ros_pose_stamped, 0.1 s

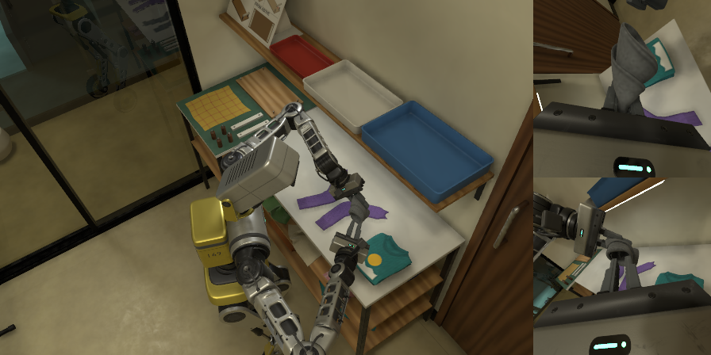R 399 -85 1093, 47 86 -17, 83 -50 -26, 12. L 455 6 1066, 50 -42 -76, -72 28 -63, 13. Base. Camera 101 -868 2331, 3 65 -76, 98 -17 -11
right_pose: {position: {x: 0.3991, y: -0.0851, z: 1.0935}, orientation: {x: -0.702, y: -0.299, z: -0.508, w: 0.399}}
right_gripper: {position: 0.0121}
left_pose: {position: {x: 0.4552, y: 0.0060, z: 1.0658}, orientation: {x: -0.501, y: 0.792, z: -0.332, w: 0.108}}
left_gripper: {position: 0.0125}
base: {forward: 0.0000, left: 0.0000, turn_left: 0.000}

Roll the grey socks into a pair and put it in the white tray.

right_pose: {position: {x: 0.3992, y: -0.0849, z: 1.0934}, orientation: {x: -0.702, y: -0.299, z: -0.508, w: 0.399}}
left_pose: {position: {x: 0.4552, y: 0.0061, z: 1.0659}, orientation: {x: -0.502, y: 0.791, z: -0.333, w: 0.108}}
left_gripper: {position: 0.0072}
base: {forward: 0.0000, left: 0.0000, turn_left: 0.010}
